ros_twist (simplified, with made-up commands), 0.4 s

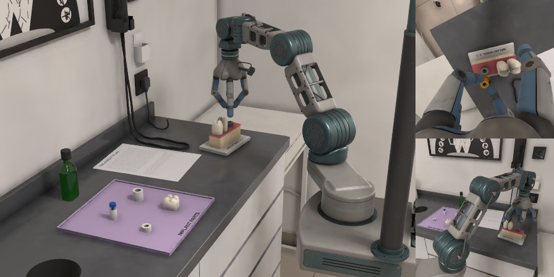R 514 -407 145, 0 0 -100, 95 31 0, 14, tips 0 -16 157, 97 0 156, 0 17 157, -97 0 156. Camera -52 1443 837, 30 -87 -39, -95 -33 -1

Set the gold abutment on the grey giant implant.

twist: {linear: {x: -0.002, y: 0.000, z: -0.047}, angular: {x: 0.00, y: 0.00, z: 0.00}}
gripper: {position: 0.000}
thumb: {thumb_x: 0.000, thumb_y: 0.000, thumb_z: 0.000}
index: {index_x: 0.000, index_y: 0.000, index_z: 0.000}
middle: {middle_x: 0.000, middle_y: 0.000, middle_z: 0.000}
ring: {ring_x: 0.000, ring_y: 0.000, ring_z: 0.000}
